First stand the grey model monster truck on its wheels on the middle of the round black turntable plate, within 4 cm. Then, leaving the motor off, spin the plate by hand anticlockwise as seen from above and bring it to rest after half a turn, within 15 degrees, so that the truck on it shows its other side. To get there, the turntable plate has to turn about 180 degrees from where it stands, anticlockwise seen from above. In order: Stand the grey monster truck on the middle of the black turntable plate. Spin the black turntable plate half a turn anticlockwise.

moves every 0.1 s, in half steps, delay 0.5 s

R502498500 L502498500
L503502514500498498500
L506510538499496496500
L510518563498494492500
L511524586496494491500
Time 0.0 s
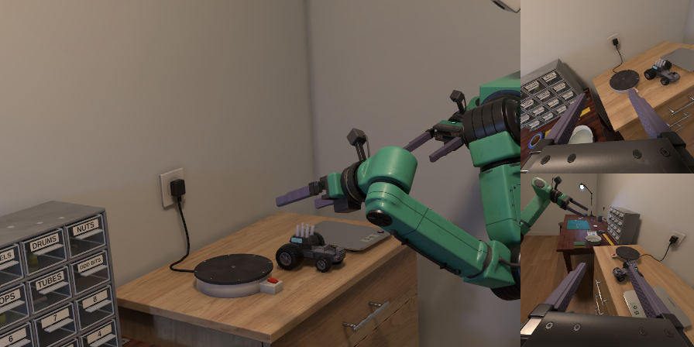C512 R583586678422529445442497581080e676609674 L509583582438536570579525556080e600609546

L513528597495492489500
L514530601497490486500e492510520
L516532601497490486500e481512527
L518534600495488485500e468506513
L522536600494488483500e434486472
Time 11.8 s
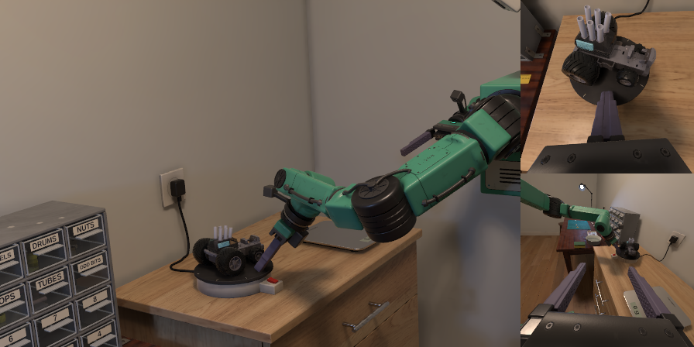C512 R584586678422529445442497581080e676609674 L488635642445578529546500589000e544581556

L483506545500488500500e496488564
L482506537500490500500e493478553
L485506524500494498500e497482540
L491506514500496498500e499488525
L498506509
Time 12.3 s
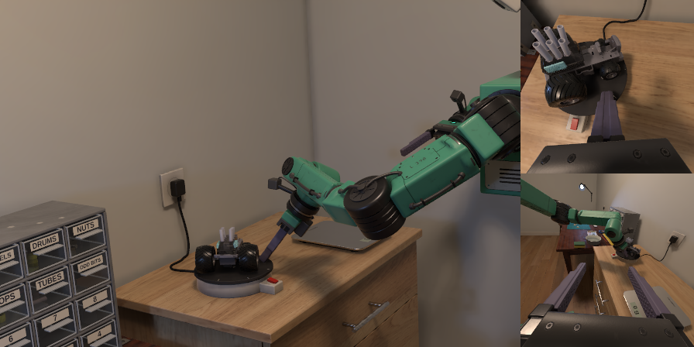C512 R583586678422529445442497581080e676609674 L489635656442579521534500594000e543585574

hold
hold
L505486505e496488499
L510466506e489476496
L519448504e488474492
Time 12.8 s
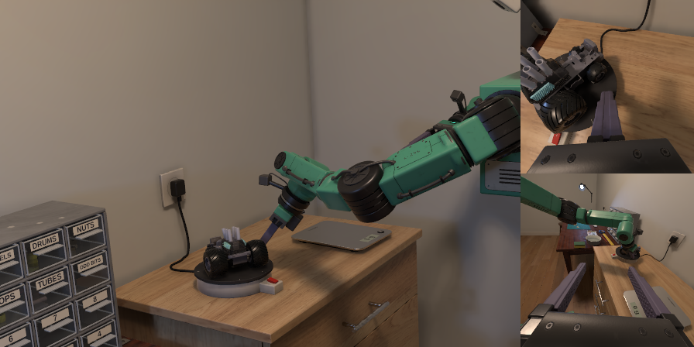C512 R583586678422529445442497581080e676609674 L484635664440579515526501597000e542580587

L535442500
L553442500
L570444501500500500540
L574446502500500500540
L568452501500500500540
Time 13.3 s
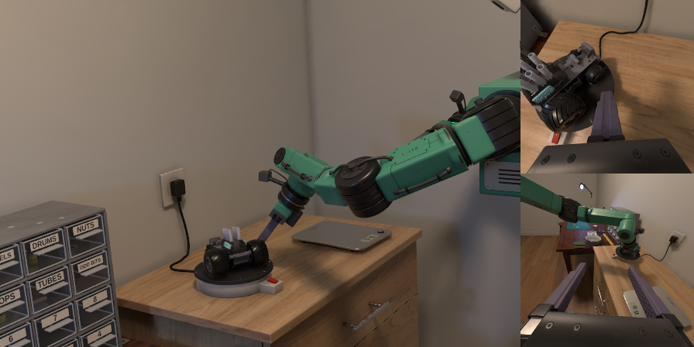C512 R583586678422529445442497581080e676609674 L485632666440579515526500597000e541578587

L553462500500500500540
L537474500500498498535
L520486500e498488509
hold
hold
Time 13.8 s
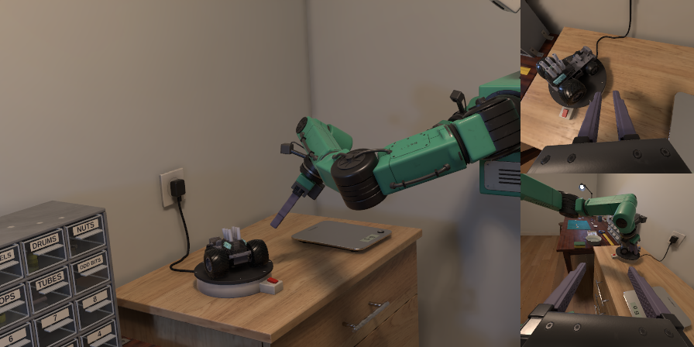C512 R583586678422529445442497581080e676609674 L500616667440578516526500597036e539574585

hold
hold
hold
hold
hold
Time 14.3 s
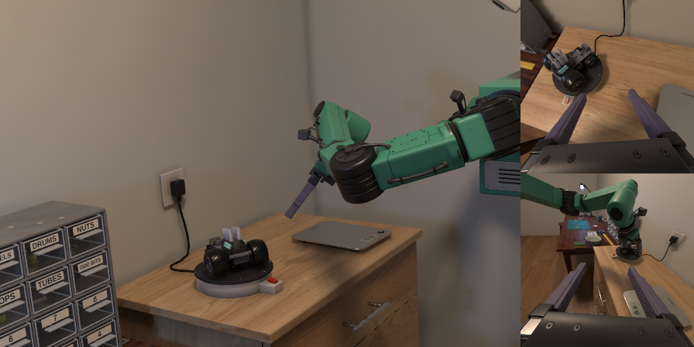C512 R583586678422529445442497581080e676609674 L508611667440579516525500597080e539571586

hold
hold
hold
hold
hold
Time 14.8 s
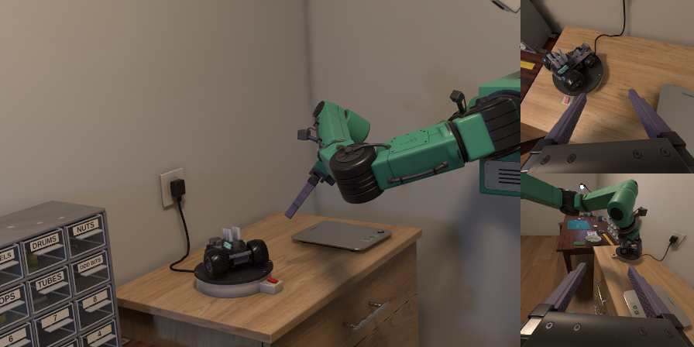C512 R583586678422529445442497581080e676609674 L508611667441579515525500597080e539571586

hold
hold
hold
hold
hold
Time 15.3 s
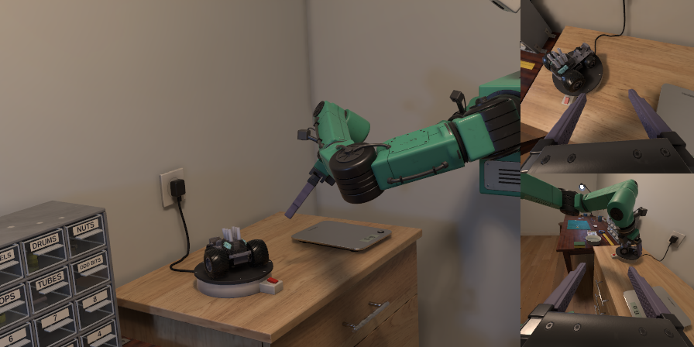C512 R583586678422529445442497581080e676609674 L508611667441579515525500597080e539571586

done
